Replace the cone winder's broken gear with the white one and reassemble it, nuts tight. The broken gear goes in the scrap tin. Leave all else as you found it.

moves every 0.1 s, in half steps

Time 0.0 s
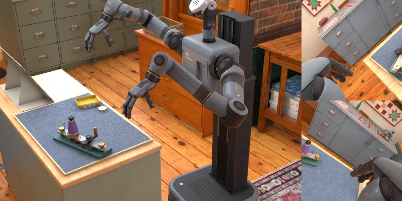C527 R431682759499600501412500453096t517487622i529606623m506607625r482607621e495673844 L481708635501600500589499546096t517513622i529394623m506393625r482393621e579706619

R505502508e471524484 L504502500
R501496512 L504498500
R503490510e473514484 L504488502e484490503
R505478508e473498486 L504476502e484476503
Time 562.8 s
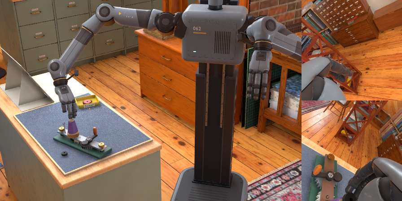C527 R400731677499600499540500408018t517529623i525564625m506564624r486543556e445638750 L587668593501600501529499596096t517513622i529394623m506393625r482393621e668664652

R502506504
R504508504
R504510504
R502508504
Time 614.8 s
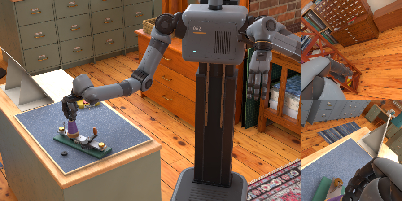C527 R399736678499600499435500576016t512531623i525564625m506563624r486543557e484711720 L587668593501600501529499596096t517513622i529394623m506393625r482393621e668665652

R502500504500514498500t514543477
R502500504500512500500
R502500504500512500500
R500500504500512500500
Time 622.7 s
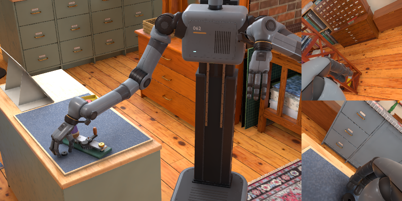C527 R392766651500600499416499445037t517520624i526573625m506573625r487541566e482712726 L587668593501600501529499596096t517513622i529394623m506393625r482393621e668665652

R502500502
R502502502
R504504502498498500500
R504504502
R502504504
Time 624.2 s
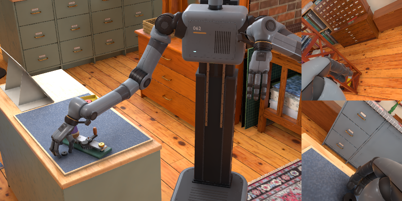C527 R392766651500600498417499445038t517520624i526574625m506573625r487541566e482712726 L587668593501600501529499596096t517513622i529394623m506393625r482393621e668665652

hold
Rt500505500i499494500m500495500
Rt500504500i499494500m500495500
Rt500504500i499494500m500495500
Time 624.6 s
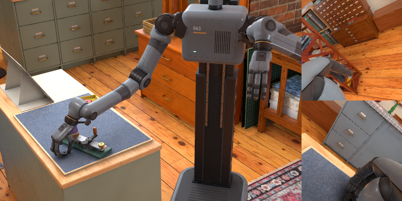C527 R392766651500600498417499445026t517525624i525567625m506567625r487541566e482712726 L587668593501600501529499596096t517513622i529394623m506393625r482393621e668665652

Rt500504500i499494500m500495500
Rt500499500m500495500
Rt500502499i500498499m500499499
Rt501509498i500495498m500497498r500500499
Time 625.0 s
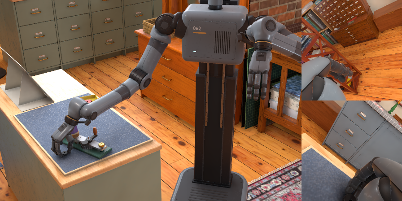C527 R392766651500600498417499445022t517525624i525563625m506563625r487541566e482712726 L587668593501600501529499596096t517513622i529394623m506393625r482393621e668665652

Rt501517496i499494498m500496498r500500497
Rt501519495i499492498m500493498
Ri499491497r500500497
Ri499489497m500491497r500500497
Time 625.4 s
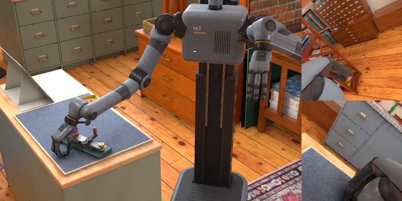C527 R392766651500600498417499445018t517529623i525563625m506564625r487541563e482712726 L587668593501600501529499596096t517513622i529394623m506393625r482393621e668665652

hold
Rr500500497
hold
Ri499490497r500501497
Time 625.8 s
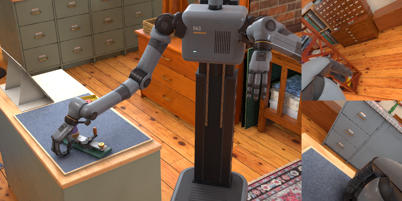C527 R392766651500600498417499445018t516528623i525563625m506563625r487541560e482712726 L587668593501600501529499596096t517513622i529394623m506393625r482393621e668665652

R504490502
R502474504
R502454504t503517496r500501498
R502438502
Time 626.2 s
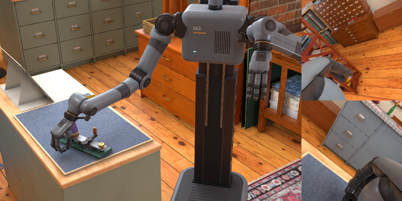C527 R392759651500600498417499445018t517528624i525563625m506563625r487542557e482712727 L587668593501600501529499596096t517513622i529394623m506393625r482393621e668665652

R502426502
R502420502
R504420502
R504420502
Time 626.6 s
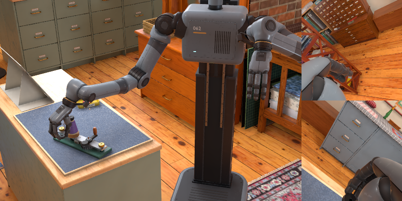C527 R392744651499600498417498445018t518528624i525563625m506563625r486542556e480711727 L587668593501600501529499596096t517513622i529394623m506393625r482393621e668665652

R517426509
R539438517
R565462529
R585486539t501517495m500493497
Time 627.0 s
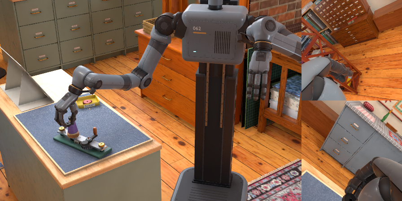C527 R402730655499600498417498444018t518528624i525563625m506563625r486542556e483713731 L587668593501600501529499596096t517513622i529394623m506393625r482393621e668665652

R594504541
R587514537
R565530529
R540550519
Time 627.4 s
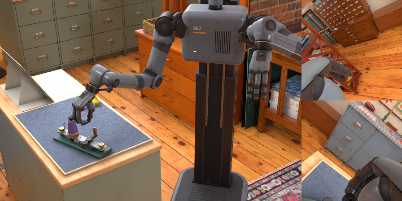C527 R418734662499600498417498444018t517528624i525563625m506563625r486542556e496719740 L587668593501600501529499596096t517513622i529394623m506393625r482393621e668665652

R519562509
R506566504e491498511
R502558504e479494514
R502542506e486496499
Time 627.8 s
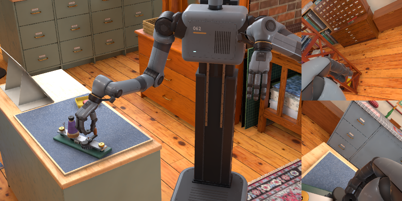C527 R420747663500600499417499444018t517528624i525563625m506563625r486542556e498719746 L587668593501600501529499596096t517513622i529394623m506393625r482393621e668665652

R502526504
hold
hold
hold
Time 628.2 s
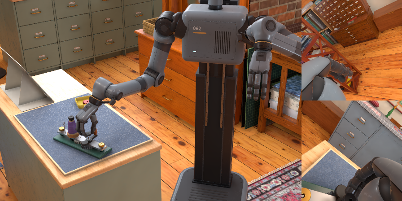C527 R420749663500600499417499444018t517528624i525563625m506563625r486542556e499719747 L587668593501600501529499596096t517513622i529394623m506393625r482393621e668665652

hold
hold
R502502502500500502500
R502504500
R500506502
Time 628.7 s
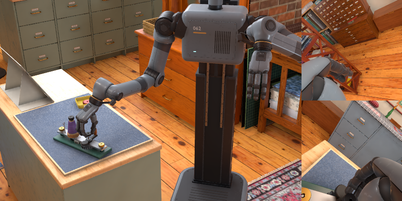C527 R420749662499600499417498444018t517528624i525563625m506563625r486542556e499719747 L587668593501600501529499596096t517513622i529394623m506393625r482393621e668665652

R500506502
R500506502
R502506502
R502506502
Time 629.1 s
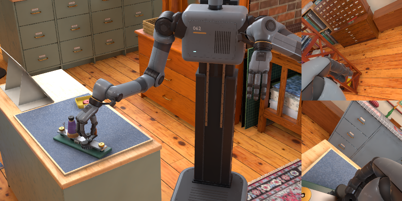C527 R419751662499600499417498444018t517528624i525563625m506563625r486542556e499719747 L587668593501600501529499596096t517513622i529394623m506393625r482393621e668665652

R502508504
R502510504
R502512502
R502512502
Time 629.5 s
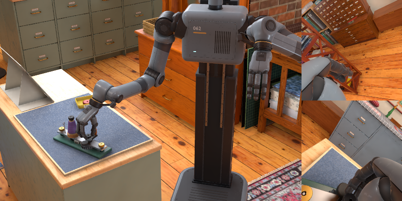C527 R419752663499600499417498444018t517528624i525562625m506563624r486542556e499719747 L587668593501600501529499596096t517513622i529394623m506393625r482393621e668665652

R502510502
R502498502
hold
hold
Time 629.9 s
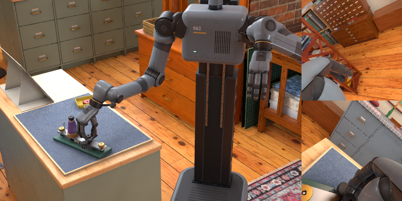C527 R420752663499600499417498444018t517528624i525562625m506563625r486542556e500719747 L587668593501600501529499596096t517513622i529394623m506393625r482393621e668665652

R502500502500500500500
hold
hold
R502500502500516500500
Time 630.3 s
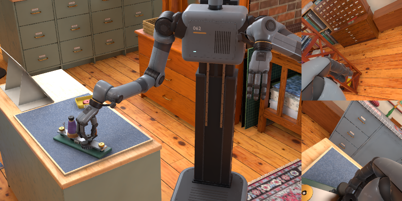C527 R419752663499600499417499444018t517528624i525562625m506563625r486542556e499719747 L587668593501600501529499596096t517513622i529394623m506393625r482393621e668665652

R502502504500536498500e493500464
R502502504502566498500e482498455
R500502504502592500500e481496433
R500504504500604500500e477492414
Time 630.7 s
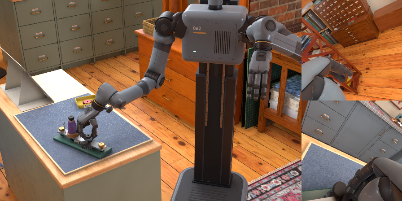C527 R419753663500600499401500488018t516528624i525562625m506563625r486542556e499719740 L587668593501600501529499596096t517513622i529394623m506393625r482393621e668665652

R502504502500608500500e470484402
R502502502502608500500e467476388 L502502504
R502502504502608500500
R502502504502608500500
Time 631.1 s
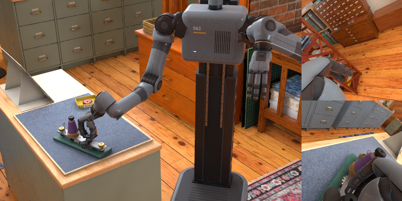C527 R419753663500600498424501565018t516528624i525562625m506563624r486542556e496716721 L587668593501600501529499596096t517513622i529394623m506393625r482393621e668665652

R502502502502598500500
R504502502502560500500
R504502502502520498500
hold
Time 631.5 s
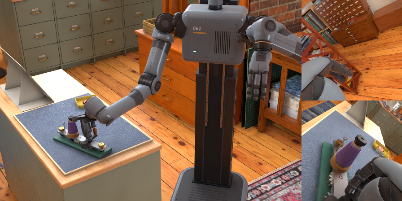C527 R419753663500600499462501593018t516528624i525562625m506563625r486542556e494710707 L587668593501600501529499596096t517513622i529394623m506393625r482393621e668665652

hold
R504502502500500500500t501513497i499493498m500494498
Rt500504499i500498499m500498499
Rt500499500i500501500m500501500
Rt500499500i500501500m500501500
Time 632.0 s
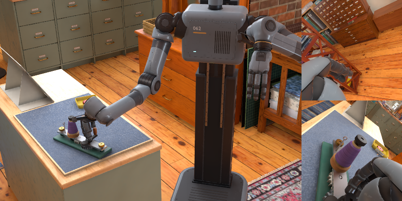C527 R419753663500600500463500593021t516527624i525564625m506565625r486542556e493710707 L587668593501600501529499596096t517513622i529394623m506393625r482393621e668665652

Rt500498500i500501500m500502500
Rt500497500i500502500m500502500
Rt500496500i500503500m500504500
Rt500498500i500503500
Ri500503500
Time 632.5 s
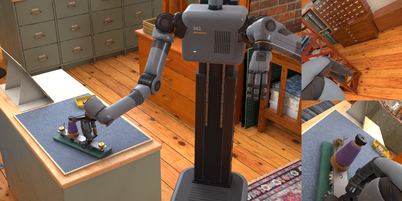C527 R419754663500600500462500593028t516523624i525568625m506569625r486542556e493710707 L587668593501600501529499596096t517513622i529394623m506393625r482393621e668665652

Ri500503500r500499502
R502500504500494500500t500501500i500501500r500499505
R500498504498460500500r500498506
R500498502498426500500r500498506e500524556
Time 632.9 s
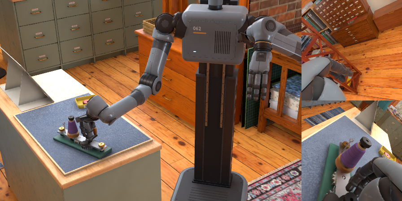C527 R419753663500600499444501583029t516524624i526569625m506569625r487541562e494712710 L587668593501600501529499596096t517513622i529394623m506393625r482393621e668665652

R502500504500410500500r500499505
R502500504500408500500r500500504
R502502504498406500500
R502502504498408500500
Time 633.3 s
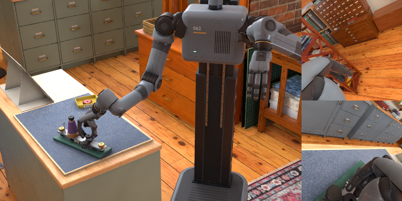C527 R419753663500600500404500527028t516524624i526569625m506569625r487540566e496718731 L587668593501600501529499596096t517513622i529394623m506393625r482393621e668665652

R504502504498406500500e474496578
R502500504498406500500
R500500504498406498500
R500500504498414498500
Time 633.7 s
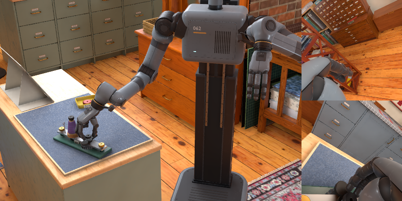C527 R420753663500600500409500458028t516524624i526569625m506569625r487540566e491716751 L587668593501600501529499596096t517513622i529394623m506393625r482393621e668665652

R500500504498448500500
R500500502498482500500
hold
R502500502
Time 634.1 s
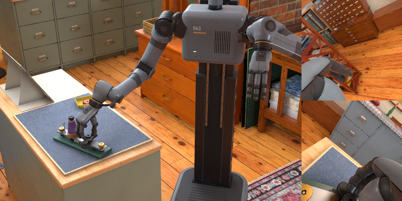C527 R420752663500600500417499444028t516524624i526569625m506569625r487540566e488714757 L587668593501600501529499596096t517513622i529394623m506393625r482393621e668665652

Rt500503500i500495500m500496500
Ri500496499m500498499
Rt501507499i500495499m500496499r500500499
Rt500503500m500497500r500500501
Rt501504499i500496500m500498500r500500499
